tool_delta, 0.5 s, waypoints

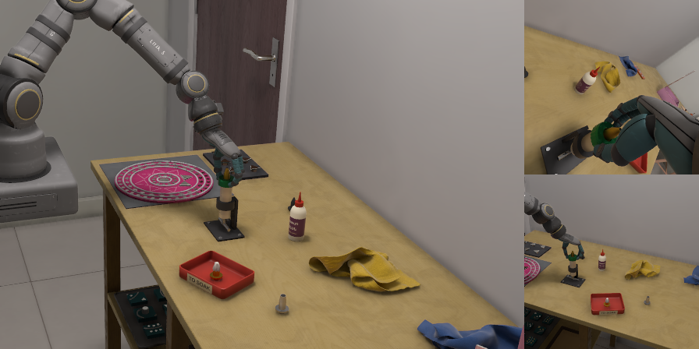R -33 686 1559, -1 100 2, 75 2 -66, 29, tips 13 18 104, 20 60 105, 5 60 105. Base. Camera 1618, 3 39 92, 100 -7 0

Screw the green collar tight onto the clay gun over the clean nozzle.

R501499500498500626485t504531488i498483496m500485495 B500500500
